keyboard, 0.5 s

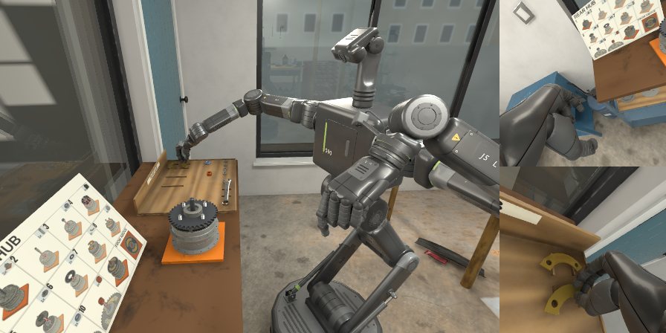R -343 577 1291, -5 98 17, -84 -13 53, 0, tips 15 37 123, 24 55 126, 6 50 123, -10 41 56, -22 42 51. L 167 316 409, 0 100 1, 93 0 38, 33, tips 15 -14 124, 15 -80 125, 6 -43 74, -10 -40 66, -21 -39 60. Base. Camera 617, 0 43 90, 100 0 0

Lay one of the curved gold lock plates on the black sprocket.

R> d17 r60 s70 x1 thumb 0 -1 0 middle 0 1 1 ring 0 1 -1 L> x1
